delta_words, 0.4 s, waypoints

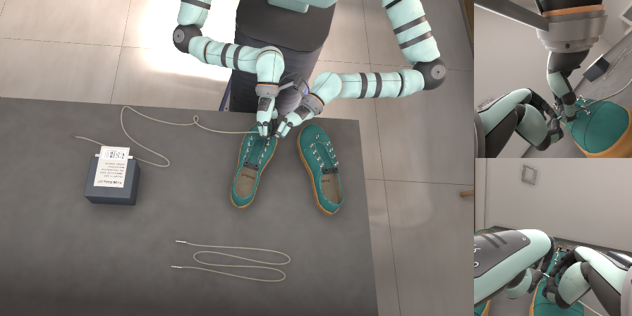R 158 940 462, 35 82 -46, -53 -23 -81, 0, tips 14 31 91, 16 44 92, 5 37 63. L 172 933 454, -44 77 -46, 50 64 58, 0, tips 14 -32 91, 16 -44 92, 6 -37 56. Base. Camera 1014, 6 92 39, 100 -6 0

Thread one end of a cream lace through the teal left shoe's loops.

R right 0t501504498i501496498m500500495 L right 0 tipaway 0t500498499i500501500m500500501 B500500500
